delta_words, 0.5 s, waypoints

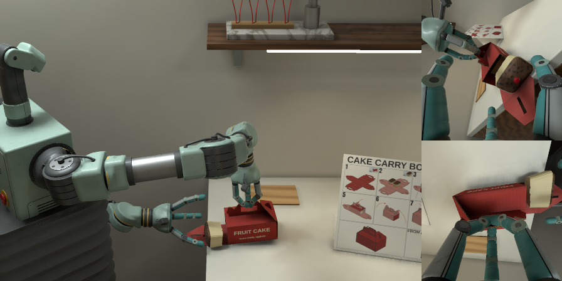R 116 977 1378, 12 99 0, -82 10 56, 0, tips 0 -7 146, 6 1 145, -9 5 147. L -38 1026 1360, 99 8 7, 2 50 -87, 142, tips 0 82 146, 71 -41 147, -71 -41 147. Base. Camera 1102, 0 48 88, 100 0 0

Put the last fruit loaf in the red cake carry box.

R right 1 open 12t500516491i481491486m523486483 L right 36 down 14 near 12 ccw 5t500500500i500500500m501500500 B500500500
